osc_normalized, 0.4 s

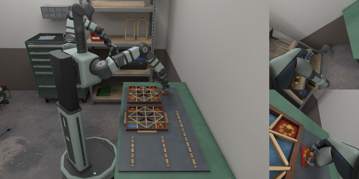R 580 -346 31, 1 0 -100, 97 24 1, 21, tips 13 22 104, 19 56 105, 5 56 105, -8 34 55. L 483 184 253, 0 0 -100, -100 0 0, 81, tips 13 10 103, 18 -89 104, 3 -89 105, -11 -90 102. Base. Camera -611 -1163 834, 62 61 -48, 70 -71 1

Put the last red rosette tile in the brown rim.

[0.000, 0.000, 0.000, 0.000, 0.000, 0.000, 0.70, -0.002, 0.026, 0.000, 0.000, -0.043, -0.001, 0.000, -0.026, 0.002, 0.000, -0.008, -0.001, 0.000, 0.000, 0.000, 0.000, 0.000, 0.000, -1.00, 0.000, 0.000, 0.000, 0.000, 0.000, 0.000, 0.000, 0.000, 0.000, 0.000, 0.000, 0.000, 0.000, 0.000, 0.000]
